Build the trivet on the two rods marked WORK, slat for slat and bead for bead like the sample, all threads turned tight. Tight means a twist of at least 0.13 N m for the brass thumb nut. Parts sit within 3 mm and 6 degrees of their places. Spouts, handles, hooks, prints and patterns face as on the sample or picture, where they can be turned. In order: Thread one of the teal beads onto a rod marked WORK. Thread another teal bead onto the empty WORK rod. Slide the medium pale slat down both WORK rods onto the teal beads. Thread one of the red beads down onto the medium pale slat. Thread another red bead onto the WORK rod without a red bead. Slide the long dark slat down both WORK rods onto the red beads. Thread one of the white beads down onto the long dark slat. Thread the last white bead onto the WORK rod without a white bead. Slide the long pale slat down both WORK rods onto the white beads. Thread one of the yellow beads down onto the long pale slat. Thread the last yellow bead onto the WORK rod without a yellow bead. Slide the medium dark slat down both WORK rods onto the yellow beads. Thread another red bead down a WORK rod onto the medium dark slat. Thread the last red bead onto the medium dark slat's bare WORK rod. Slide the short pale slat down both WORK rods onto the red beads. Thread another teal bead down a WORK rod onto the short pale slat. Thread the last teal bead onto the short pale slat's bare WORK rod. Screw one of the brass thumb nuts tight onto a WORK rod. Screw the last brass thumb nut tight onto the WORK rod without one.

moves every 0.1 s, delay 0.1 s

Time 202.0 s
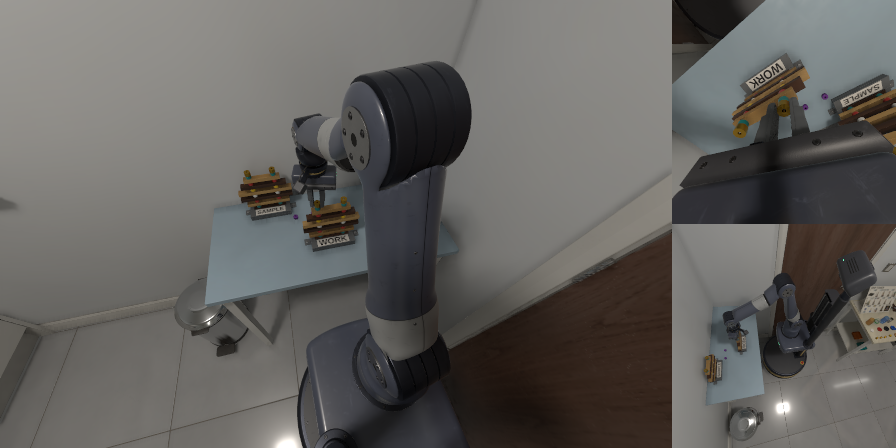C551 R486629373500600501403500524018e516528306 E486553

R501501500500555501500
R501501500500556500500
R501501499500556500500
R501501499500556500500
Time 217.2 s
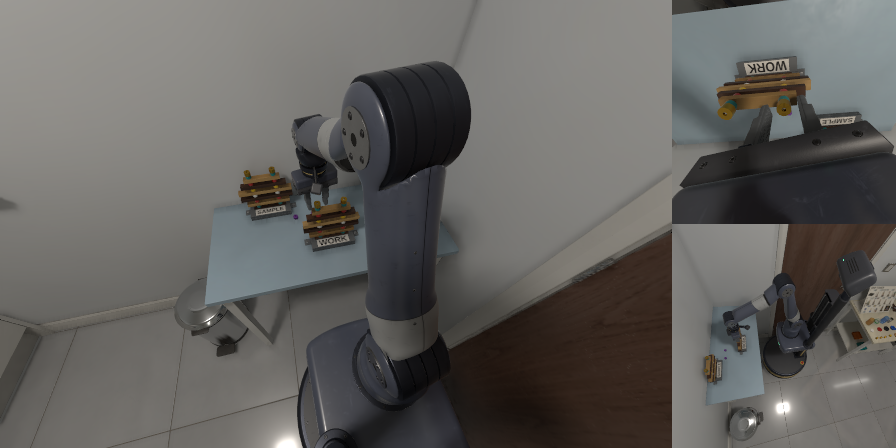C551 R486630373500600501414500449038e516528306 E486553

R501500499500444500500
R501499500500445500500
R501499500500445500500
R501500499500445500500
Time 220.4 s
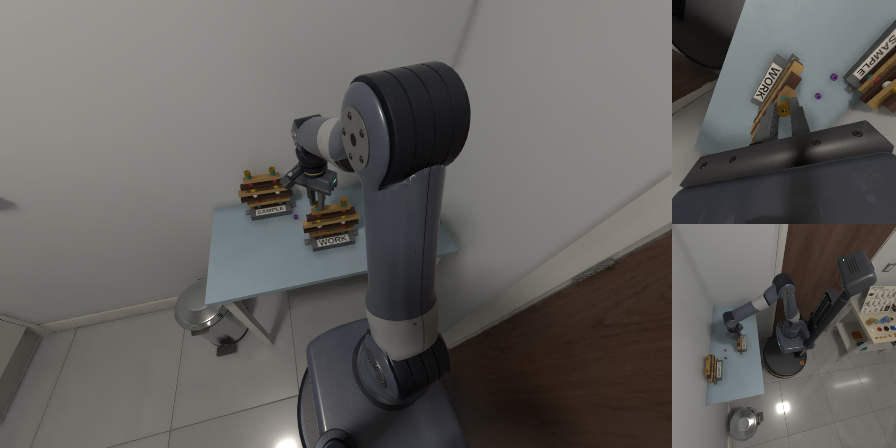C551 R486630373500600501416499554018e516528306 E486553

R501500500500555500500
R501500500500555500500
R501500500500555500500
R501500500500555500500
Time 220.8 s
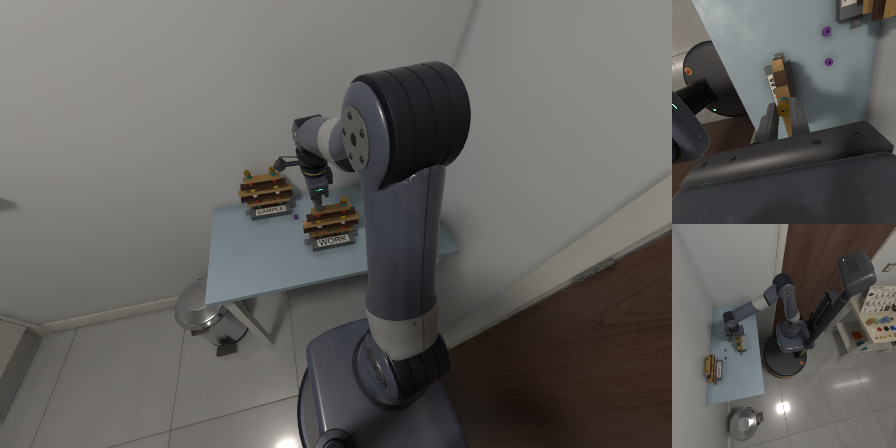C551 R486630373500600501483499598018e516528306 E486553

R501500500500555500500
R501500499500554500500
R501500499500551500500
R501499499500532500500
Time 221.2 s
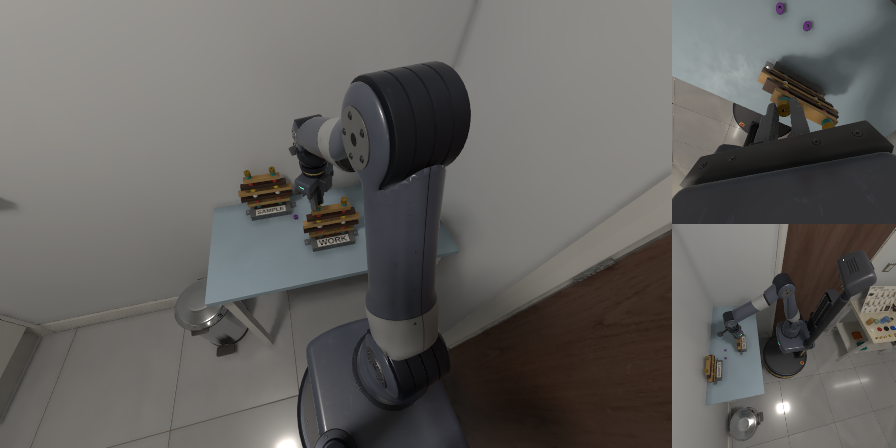C551 R486630373500600501561499579018e516528306 E486553

hold
hold
R501499500500500500500
R501499500500496500521
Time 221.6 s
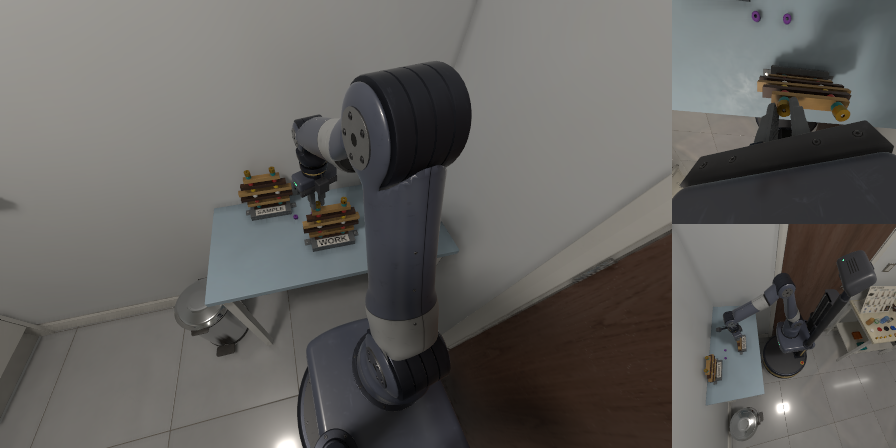C551 R486630373500600501581500559018e516528306 E486553

R501500500500477500500
R500500499500457500500
R500499499500448500500
R501499499500445500500
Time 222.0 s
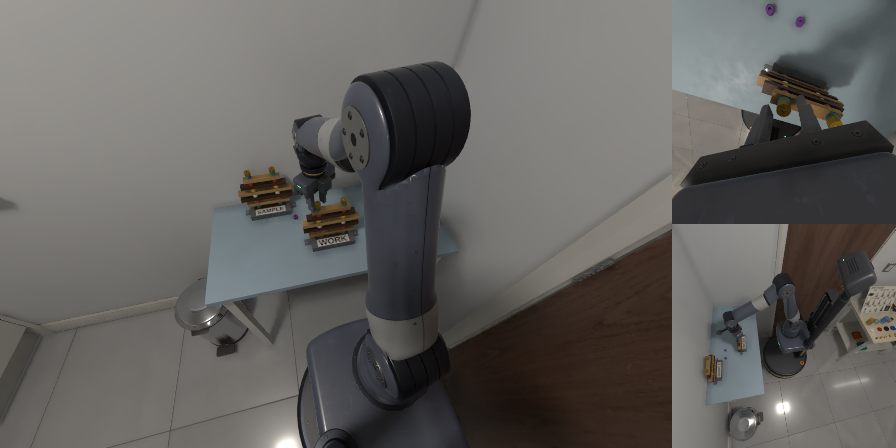C551 R486630373500600501548499588039e516528306 E486553

R501499500500445500500
R501500500500445500500
R501500500500445500500
R501500499500445500500
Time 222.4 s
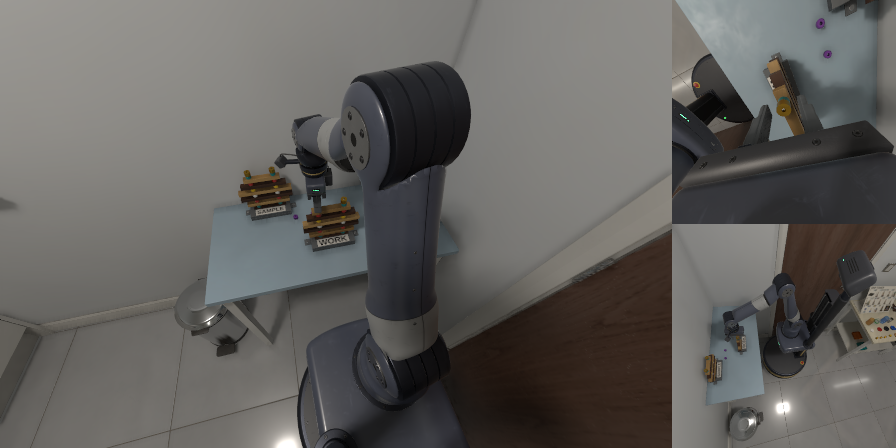C551 R486630373500600501467499594039e516528306 E486553

R500499499500444500500
R500499500500445500500
R501499500500445500500
R501500499500445500500
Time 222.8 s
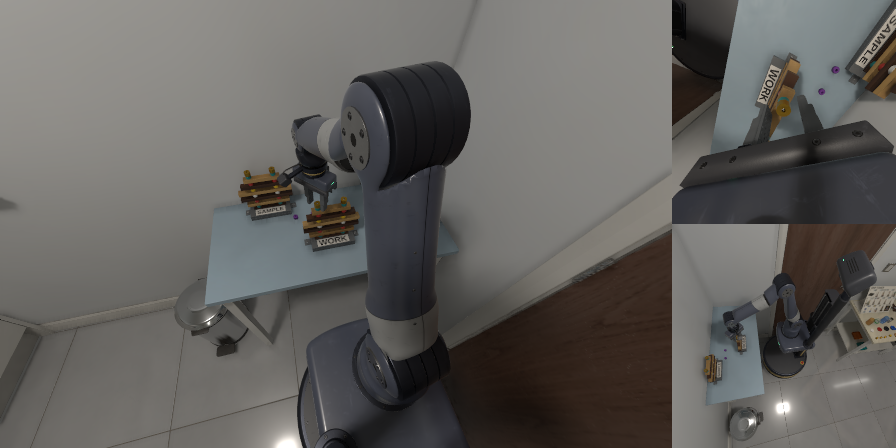C551 R486630373500600501408499539039e516528306 E486553

R501500499500445500500
R500499500500446500500
R501499500500445500500
R501500499500445500500
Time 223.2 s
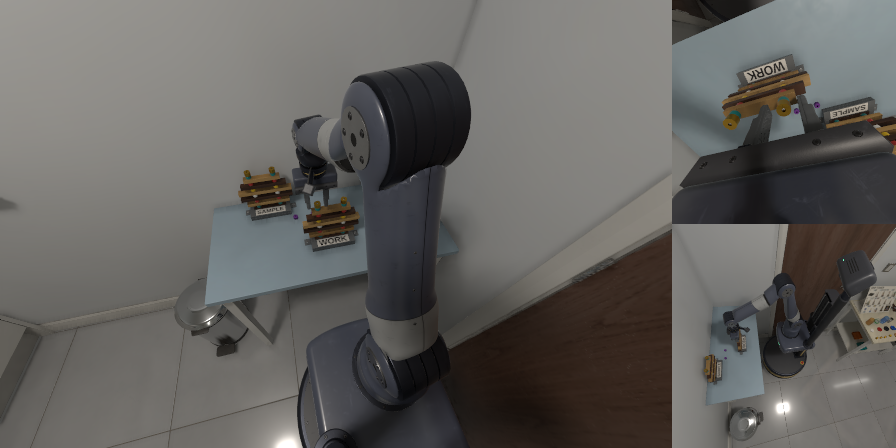C551 R486630373500600501409500458039e516528306 E486553

R501500499500445500500
R500499500500444500500
R500499500500445500500
R501500500500445500500
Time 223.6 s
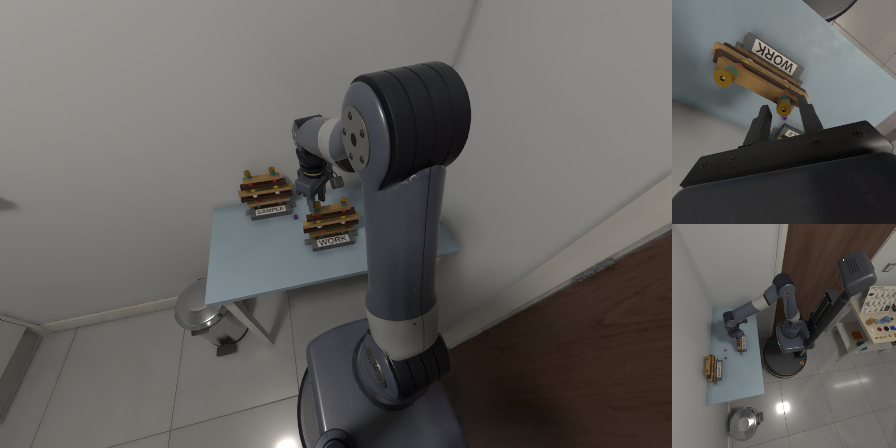C551 R486630373500600501471501404039e516528306 E486553

R501500499500445500500
R501499499500445500500
R501499499500445500500
R501499500501445500500
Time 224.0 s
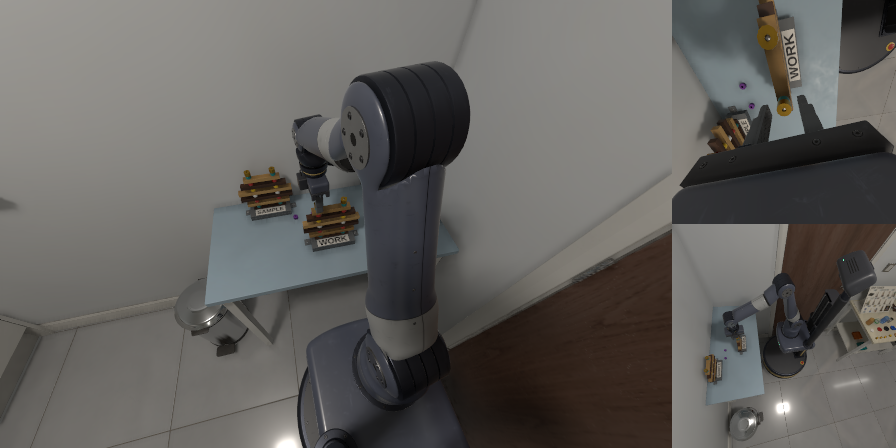C551 R486630373500600501551501414039e516528306 E486553

R500500500500444500500
R500500499500445500475
R501500500500446501500
R501499500500452501500
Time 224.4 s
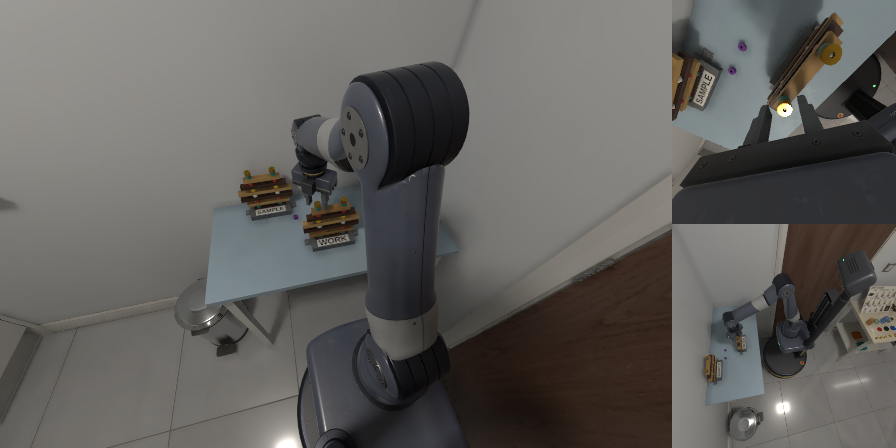C551 R486630373500600501595500470039e516528306 E486553

R501499500500492500500
R501499499500533500500
R501499499500552500500
R500499499500555500500
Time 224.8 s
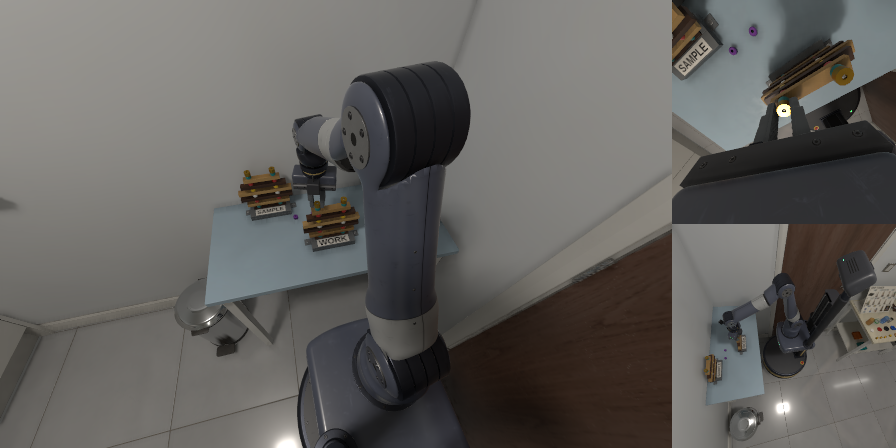C551 R486630373499600501599501485019e516528306 E486553

R500499499500554500493
R500499500500556500504
R500499500500555500500
R500499500500555500500
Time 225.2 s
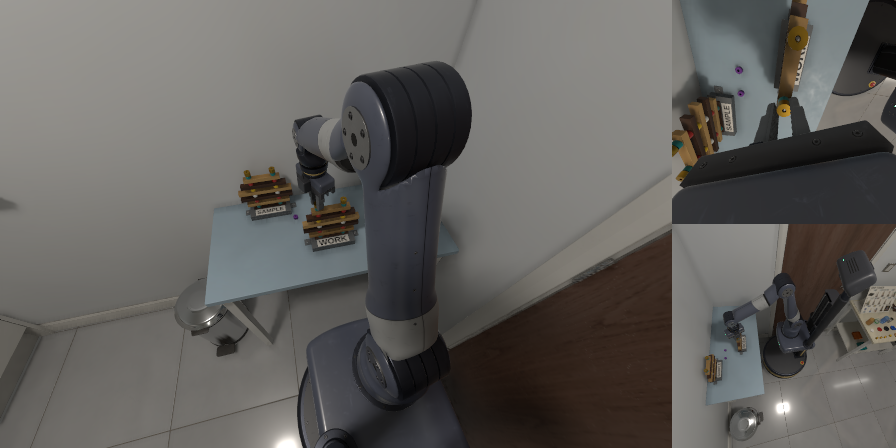C551 R486630373500600501546501411019e516528306 E486553

R501499499500555500500
R501499499500554501500
R501499499500555501500
R500499500500556500500
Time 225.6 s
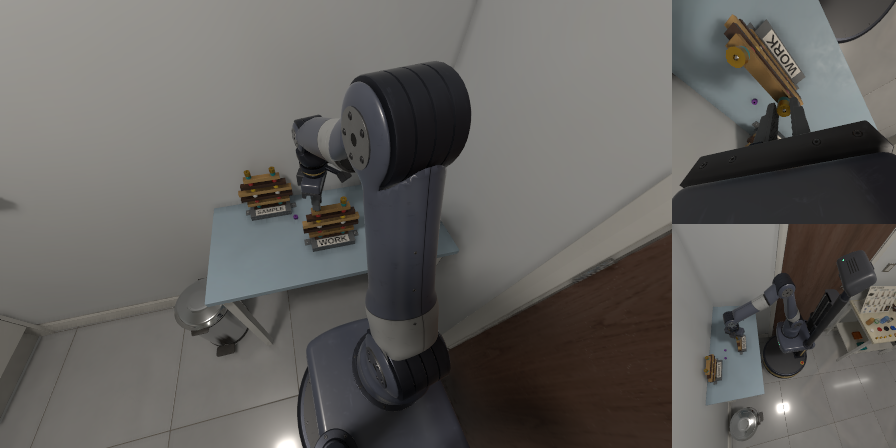C551 R486630373500600501476501403019e516528306 E486553

R500499500500555500500
R500499500500555501500
R501499500500555501500
R501499499500556500500
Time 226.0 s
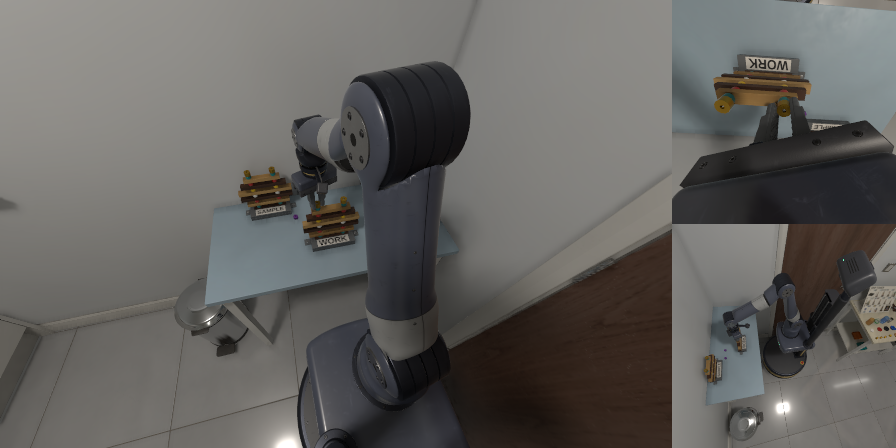C551 R486630373500600501412500453019e516528306 E486553

R500500499500555500500
R500499499500555501500
R501499500500555501500
R501499500500555500500
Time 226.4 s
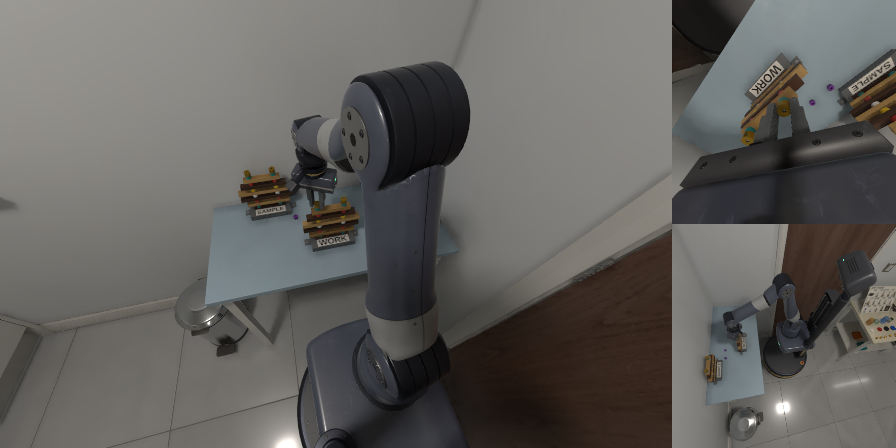C551 R486630373500600501410499544019e516528306 E486553

R501500499500555500500
R500500499500555500500
R500500499500556501504
R501500500500552501500
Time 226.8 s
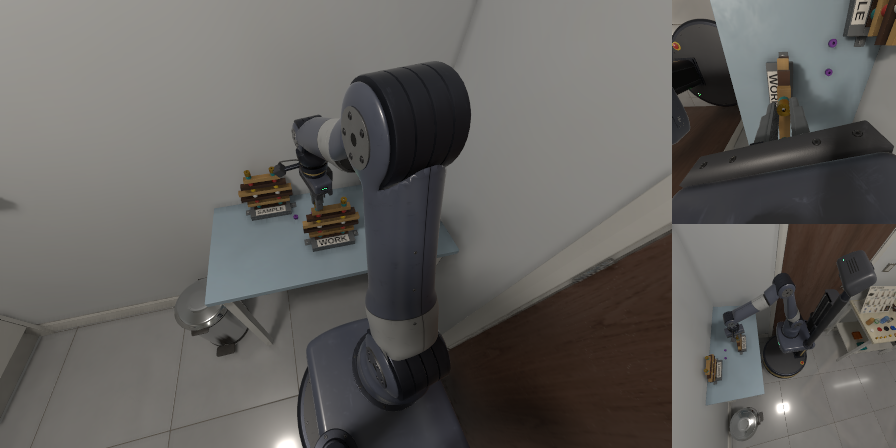C551 R486630373500600501461499592018e516528306 E486553

R501500500500533500500
hold
hold
hold
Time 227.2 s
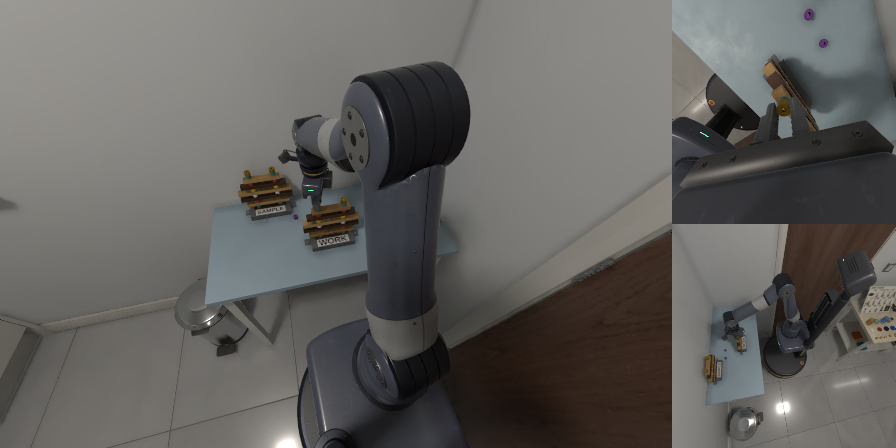C551 R486630373500600501511499599019e516528306 E486553

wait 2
R501500499500512500500
R501500499500523500500
R501500500500517500500
hold
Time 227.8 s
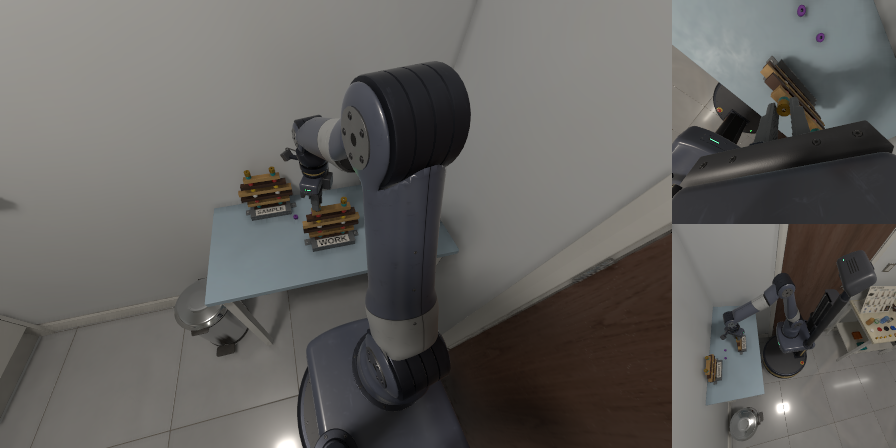C551 R486630373500600501527499596018e516528306 E486553

hold
hold
hold
R500500499500518500500
R500500499500536500500
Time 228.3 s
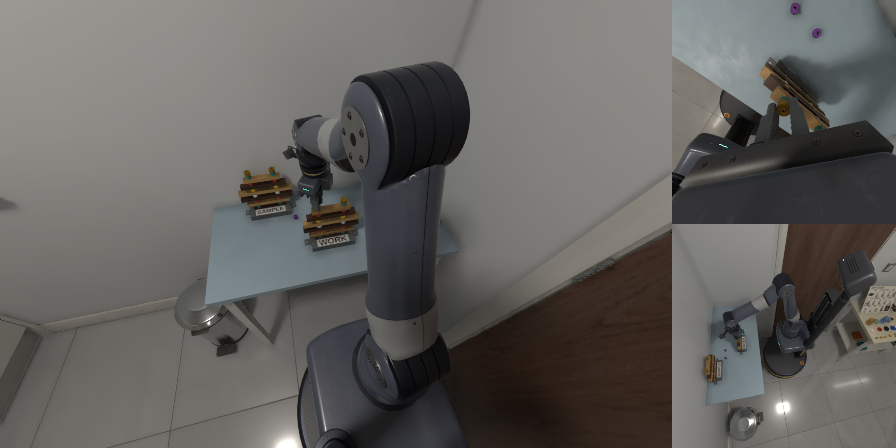C551 R486630373500600501535499594018e516528306 E486553

R501500499500543500500
R501500500500541500504
R501499500500526500500
R501499500500509500500
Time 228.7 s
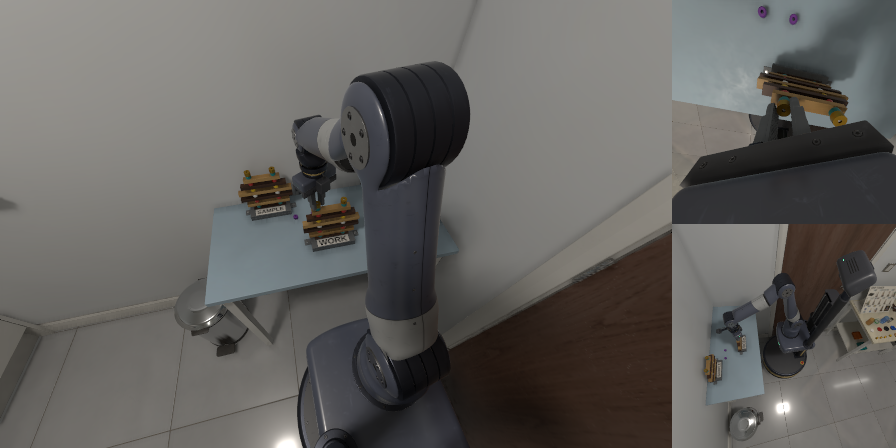C551 R486630373500600501581500558019e516528307 E486553

hold
hold
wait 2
R500499499500500500515
hold
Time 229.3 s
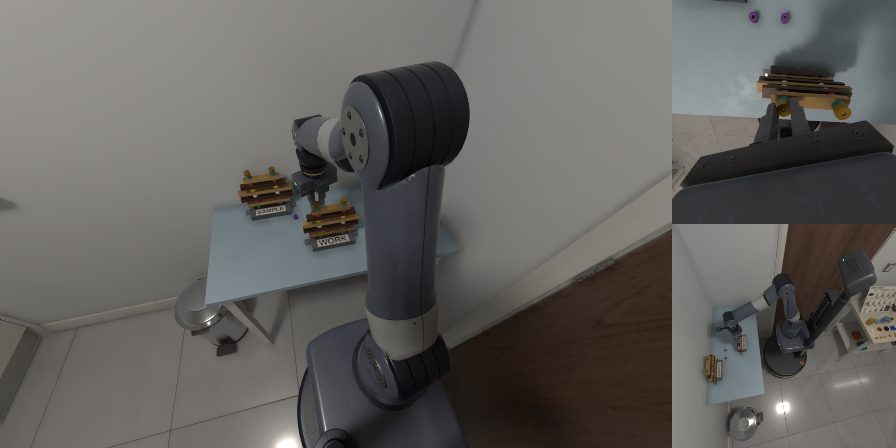C551 R486630373500600501583500556019e516528307 E486553

hold
hold
R501500500
hold
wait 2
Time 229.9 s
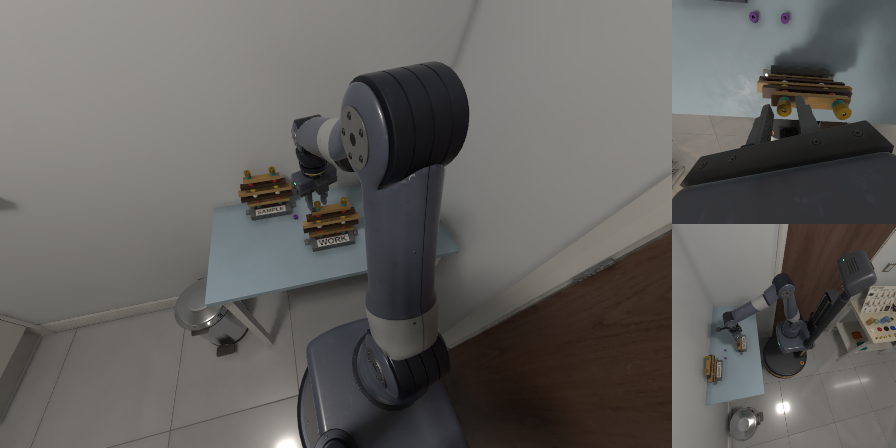C551 R486630373500600501583500556034e516528307 E486553

R501486499
R503471500
R511464501
R521464504
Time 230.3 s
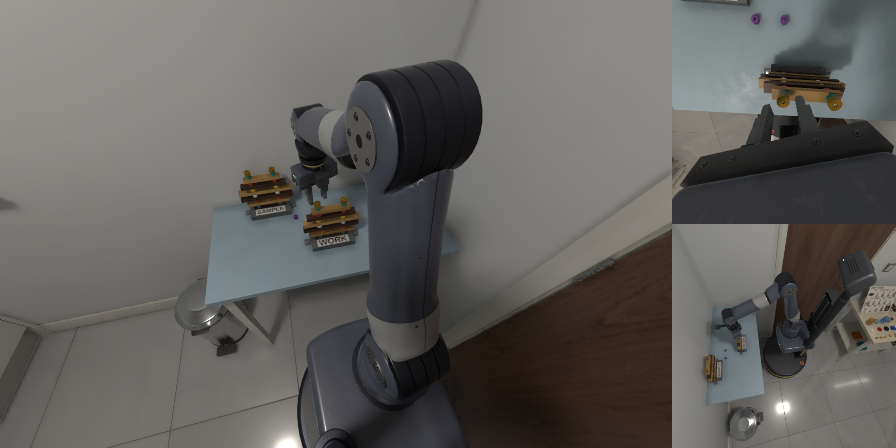C551 R487622373500600501583500556034e517527304 E486553

R536472507
R547481510
R550486511
R548488511
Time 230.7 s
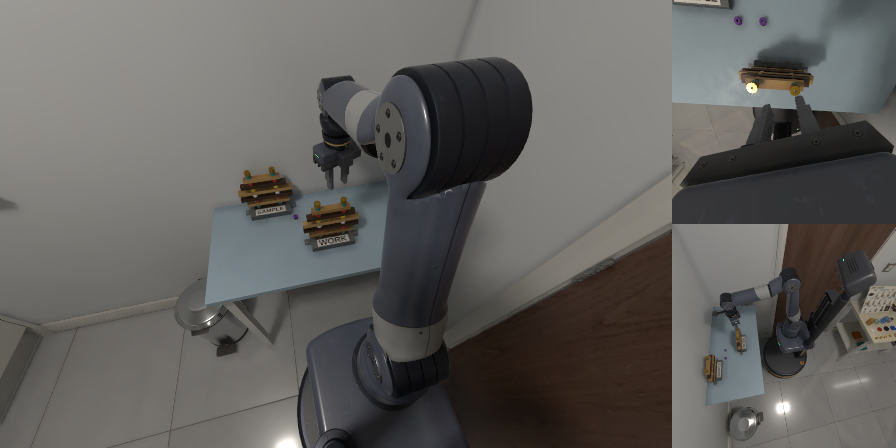C551 R503611377500600501583500556034e523525300 E486553

R537491508
R525494505
R512497502
R504499501
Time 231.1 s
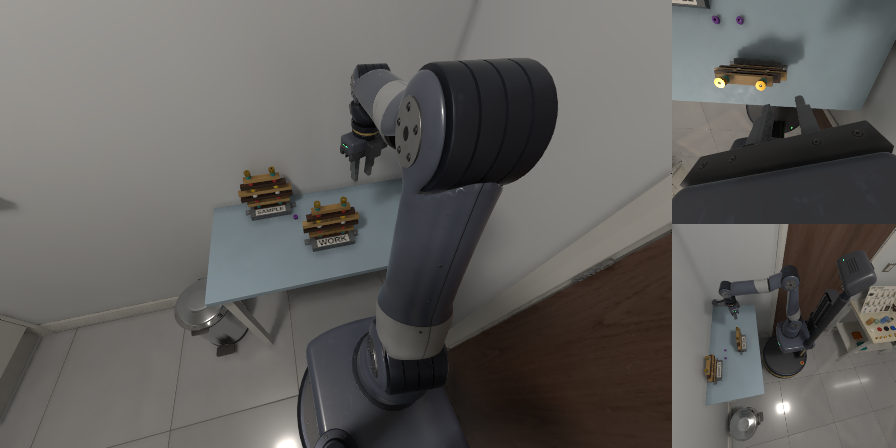C551 R518607380500600501583500556034e527525300 E486553

R501500500
hold
hold
hold
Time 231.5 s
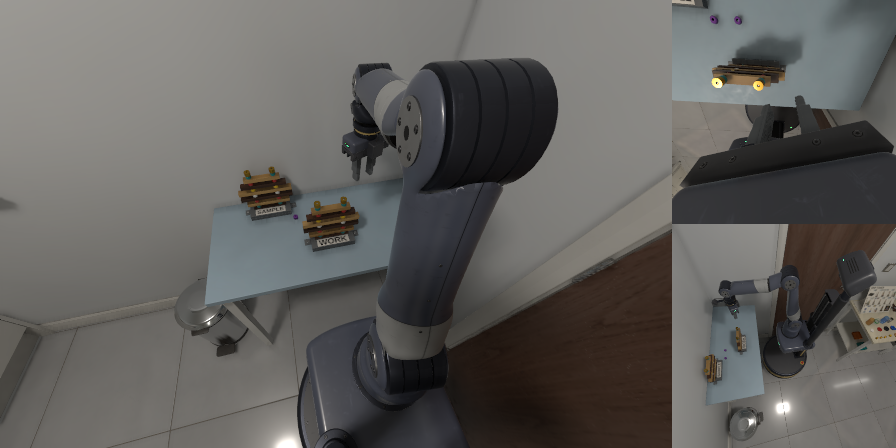C551 R518608380500600501583500556034e527525300 E486553

hold
R500500500
hold
hold
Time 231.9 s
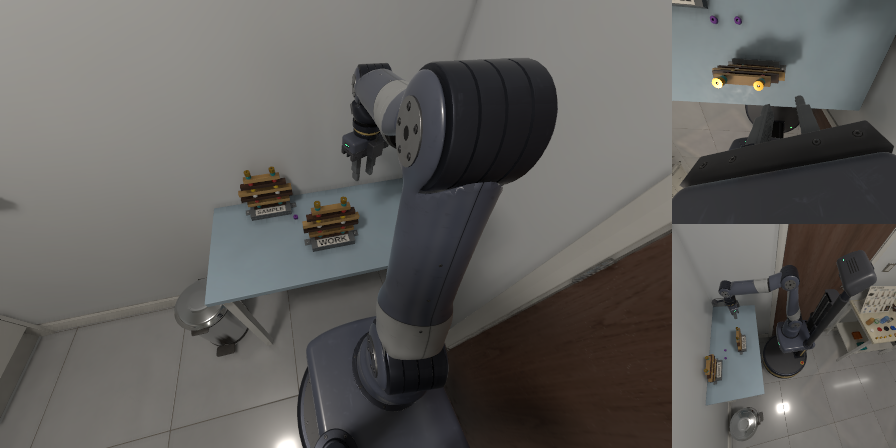C551 R518608380500600501583500556034e527525300 E486553

R500500499
hold
hold
hold
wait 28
done
